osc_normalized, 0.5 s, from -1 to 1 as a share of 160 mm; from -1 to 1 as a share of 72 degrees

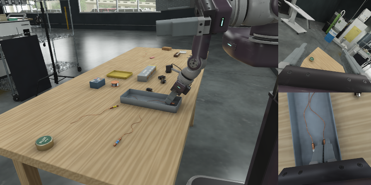R 360 -5 21, 48 -10 -87, -20 -98 0, 7. L 361 400 415, 99 12 -7, 14 -90 40, 94. Base. Camera 315 827 431, 20 -89 -41, -98 -21 -2

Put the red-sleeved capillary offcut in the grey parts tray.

[-0.003, 0.001, -0.005, 0.000, 0.000, 0.000, 0.58, -0.002, 0.001, 0.000, 0.000, 0.000, 0.000, -1.00, 0.000, 0.000, 0.000]
